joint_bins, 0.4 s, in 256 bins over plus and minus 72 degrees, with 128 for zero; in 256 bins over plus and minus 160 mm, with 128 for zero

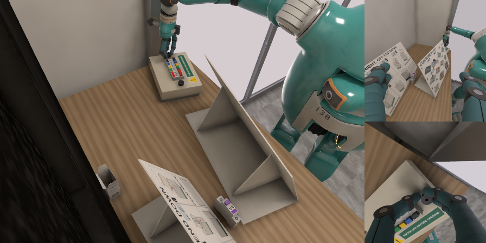R joints -42 55 59 107 77 -98 145, 99 -644 77, 1 0 -100, -98 -22 -1, 12, tips 0 -17 144, 12 4 143, -12 21 147. L joints 69 49 -4 93 -60 92 -123, 452 117 413, -9 -91 -40, -100 10 0, 126, tips 0 75 145, 12 -74 147, -12 -74 147. Torso joints 469. Base. Camera 818 -150 739, -55 -30 -78, -55 83 7

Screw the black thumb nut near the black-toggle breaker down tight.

122 131 129 129 133 132 61 23 128 128 128 128 128 128 128 128 128 128 128 128 128 128 128 128 255 128 128 128 128 128 128 128 128 128 128 128 128 128
